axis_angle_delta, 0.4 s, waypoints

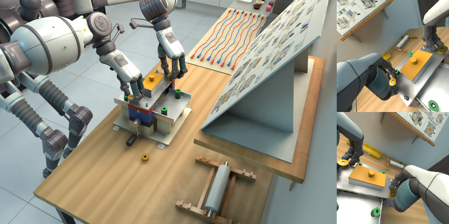R 665 -96 976, 0 1 -100, 96 -29 0, 24, tips 24 38 152, 33 83 154, 7 81 154. L 728 93 974, -1 2 -100, -94 35 2, 22, tips 23 -38 152, 35 -81 154, 7 -80 153. Base. Camera 1121 -716 1607, -32 65 -68, 89 45 1

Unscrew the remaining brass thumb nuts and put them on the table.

right position: 0.1 0.2 -0.1; rotation: -0.01 0.01 -1.00 40.9; gripper: 2.0; thumb: -0.3 0.1 0.1; index: 0.0 -0.6 0.0; middle: 0.2 -0.3 0.0
left position: 0.1 0.1 0.0; rotation: -0.03 0.02 -1.00 36.1; gripper: 2.5; thumb: -0.1 0.2 0.1; index: -0.2 0.4 0.1; middle: 0.2 -0.1 0.2
base: 0.0 0.0 0.0
